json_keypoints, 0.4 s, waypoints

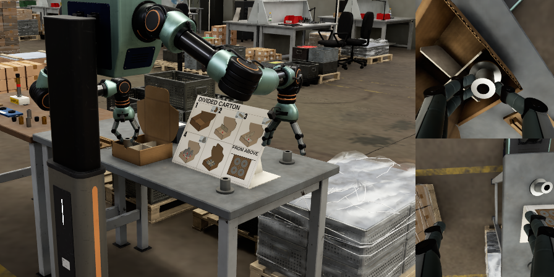R 384 -467 1028, 0 0 -100, 0 100 0, 126, tips 0 -75 146, 12 74 147, -12 74 147. L 333 308 900, 12 2 -99, -70 71 -7, 29, tips 0 23 145, 12 -23 146, -12 -23 146. Base. Camera -1034 -1488 1548, 69 67 -28, 70 -72 1
{"right": {"points": [384.8, -467.0, 1148.1, 384.5, -539.9, 1028.0, 384.5, -393.8, 1028.2], "thumb": [0.0, -74.9, 145.6], "index": [11.5, 73.6, 146.7], "middle": [-11.5, 73.6, 146.7]}, "left": {"points": [318.4, 305.5, 1018.8, 316.4, 325.2, 898.0, 350.4, 290.8, 901.6], "thumb": [0.0, 22.6, 145.0], "index": [11.5, -22.9, 146.5], "middle": [-11.5, -23.2, 146.3]}, "base": [0.0, 0.0, 0.000]}

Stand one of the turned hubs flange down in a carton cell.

{"right": {"points": [384.6, -467.1, 1148.1, 384.4, -540.0, 1028.0, 384.3, -393.9, 1028.2]}, "left": {"points": [318.3, 305.4, 987.7, 321.8, 319.8, 867.4, 345.5, 295.9, 870.0], "thumb": [0.0, 14.6, 142.5], "index": [11.5, -16.4, 144.5], "middle": [-11.5, -17.2, 144.3]}, "base": [0.0, -0.1, 0.000]}
